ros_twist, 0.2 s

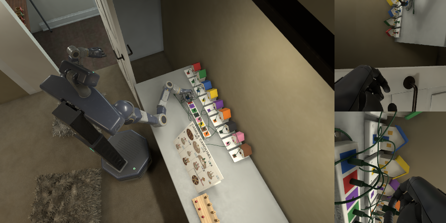R 564 -420 113, -29 -79 -54, 93 -36 2, 1, tips 19 35 106, 19 56 108, 6 45 63, -10 44 56, -22 42 51. L 421 330 353, 55 32 -77, -50 87 0, 12, tips 17 -28 107, 17 -66 108, 6 -43 75, -10 -40 66, -21 -39 59. Base. Camera -221 -742 1607, 36 26 -89, 54 -84 -3

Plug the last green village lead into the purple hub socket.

right_twist: {linear: {x: 0.000, y: 0.000, z: 0.000}, angular: {x: 0.00, y: 0.00, z: 0.00}}
right_gripper: {position: 0.000}
right_thumb: {thumb_x: 0.000, thumb_y: 0.000, thumb_z: 0.000}
right_index: {index_x: 0.000, index_y: 0.000, index_z: 0.000}
right_middle: {middle_x: 0.000, middle_y: 0.000, middle_z: 0.000}
right_ring: {ring_x: 0.000, ring_y: 0.000, ring_z: 0.000}
right_little: {little_x: 0.000, little_y: 0.000, little_z: 0.000}
left_twist: {linear: {x: 0.000, y: 0.000, z: 0.000}, angular: {x: 0.00, y: 0.00, z: 0.00}}
left_gripper: {position: 0.011}
left_thumb: {thumb_x: 0.000, thumb_y: 0.000, thumb_z: 0.000}
left_index: {index_x: 0.000, index_y: 0.000, index_z: 0.000}
left_middle: {middle_x: 0.000, middle_y: 0.000, middle_z: 0.000}
left_ring: {ring_x: 0.000, ring_y: 0.000, ring_z: 0.000}
left_little: {little_x: 0.000, little_y: 0.000, little_z: 0.000}
cmd_vel: {linear: {x: 0.000, y: 0.000}, angular: {z: 0.00}}
